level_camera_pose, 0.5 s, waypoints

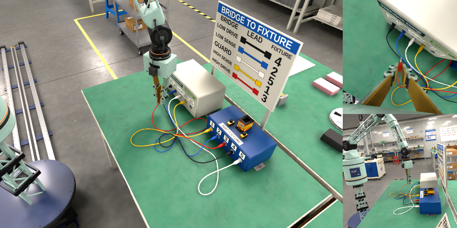R -46 746 855, -1 100 0, 83 1 -55, 11. Base. Camera 841, 0 71 71, 100 -1 0
R488687464499600500583501445011 B500500500

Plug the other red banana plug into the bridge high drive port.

R510691454500600500551500414000
